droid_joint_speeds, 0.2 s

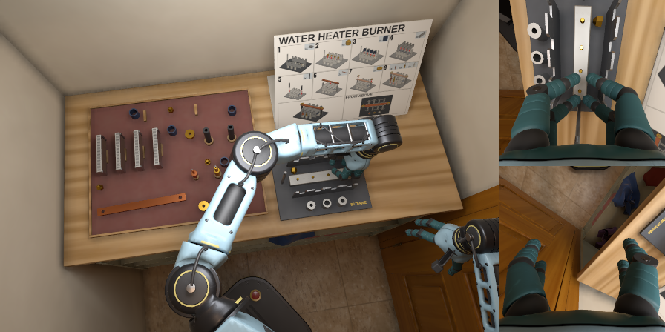R joints 77 18 -73 72 -106 99 141, 547 -78 135, 0 0 -100, 0 100 0, 112, tips 19 -66 131, 19 66 131, -19 66 131, -19 -66 131. L joints 88 30 -98 65 92 -94 -89, 545 228 94, -19 12 -97, 55 84 0, 7, tips 19 14 130, 19 -10 128, -19 -9 129, -19 9 129. Torso joints 718. Base. Camera 150 175 1077, 21 22 -95, 73 -68 0

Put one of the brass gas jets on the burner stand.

[0.00, 0.01, 0.00, 0.01, 0.00, 0.00, 0.00, 0.00, 0.000, 0.000, 0.000, 0.000, 0.000, 0.000, 0.000, 0.000, 0.000, 0.000, 0.000, 0.000, -0.04, -0.06, 0.00, -0.05, -0.06, 0.02, -0.04, 0.98, 0.000, -0.036, -0.012, 0.000, 0.051, -0.021, 0.000, 0.050, -0.019, 0.000, -0.051, -0.020, -0.001, 0.000, 0.000, 0.00]
